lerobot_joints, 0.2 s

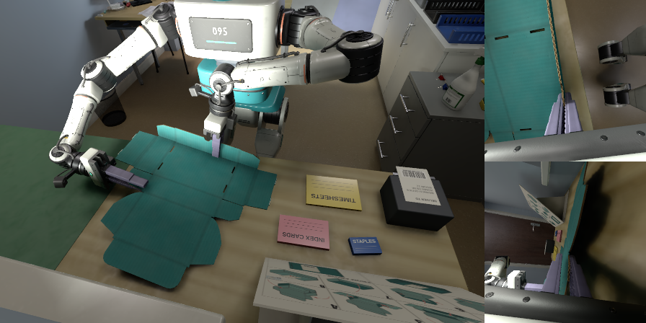R joints 68 36 -87 49 -14 73 -18, 575 -106 802, 0 98 -20, 3 -20 -98, 15. L joints 100 31 -103 119 90 -67 -2, 383 42 785, 8 -20 -98, -100 -2 -8, 2. Torso joints 228. Base. Camera 859 323 1335, -62 -25 -74, -31 95 -6
{"right_j1.pos": 68.0, "right_j2.pos": 35.8, "right_j3.pos": -86.9, "right_j4.pos": 48.7, "right_j5.pos": -14.0, "right_j6.pos": 73.3, "right_j7.pos": -18.4, "right_grip.pos": 11, "left_j1.pos": 99.9, "left_j2.pos": 31.2, "left_j3.pos": -103.4, "left_j4.pos": 118.5, "left_j5.pos": 89.6, "left_j6.pos": -67.1, "left_j7.pos": -2.2, "left_grip.pos": 2, "t1.pos": 228.2, "forward.pos": 0.0, "left.pos": 0.0, "turn_left.pos": 0.0}

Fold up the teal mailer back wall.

{"right_j1.pos": 67.7, "right_j2.pos": 35.2, "right_j3.pos": -86.7, "right_j4.pos": 49.7, "right_j5.pos": -14.2, "right_j6.pos": 71.5, "right_j7.pos": -18.3, "right_grip.pos": 6, "left_j1.pos": 99.7, "left_j2.pos": 31.5, "left_j3.pos": -103.4, "left_j4.pos": 118.6, "left_j5.pos": 89.6, "left_j6.pos": -66.8, "left_j7.pos": -2.5, "left_grip.pos": 0, "t1.pos": 228.2, "forward.pos": 0.0, "left.pos": 0.0, "turn_left.pos": 0.0}
